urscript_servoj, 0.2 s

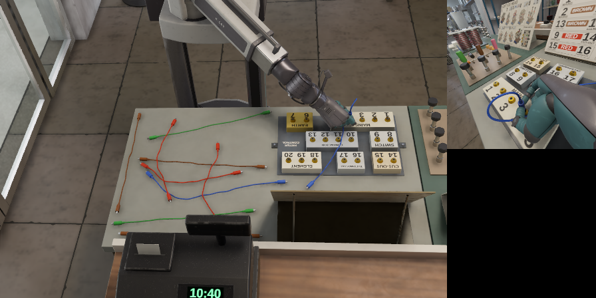R joints -51 68 63 48 -31 2, 363 567 42, -46 54 -71, 83 54 -13, 0, tips 18 37 104, 19 57 103, 7 32 70, -8 29 64, -17 31 56. Torso joints 696. Base. Camera 1724 432 1484, -63 -15 -76, -13 99 -9
servoj([-0.8827, 1.1834, 0.063, 0.8337, -0.5349, 0.0320])
rq_move(255)
set_thumb([0.018, 0.037, 0.104])
set_index([0.019, 0.057, 0.103])
set_middle([0.007, 0.032, 0.070])
set_ring([-0.008, 0.029, 0.064])
set_little([-0.017, 0.031, 0.056])
set_torso([0.696])
set_base([0.000, 0.000, 0.0000])

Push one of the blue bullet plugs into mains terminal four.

servoj([-0.8834, 1.1798, 0.064, 0.8365, -0.5330, 0.0277])
rq_move(254)
set_thumb([0.021, 0.062, 0.085])
set_index([0.024, 0.036, 0.085])
set_ring([-0.008, 0.029, 0.063])
set_little([-0.017, 0.031, 0.057])
